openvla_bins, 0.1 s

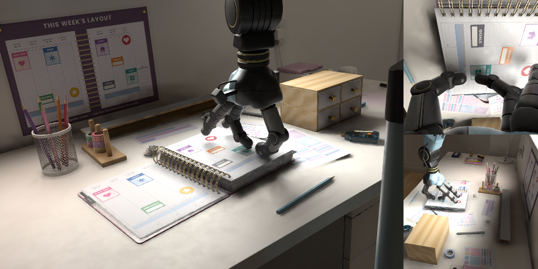R 109 30 811, 6 91 40, -60 -29 75, 16, tips 0 -21 158, 30 125 157, 0 18 160, -30 125 157. Base. Camera 361, -9 -93 -36

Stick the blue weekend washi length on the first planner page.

130 128 130 128 128 128 28 128 128 128 128 128 128 128 128 128 128 128 128 128 128 128
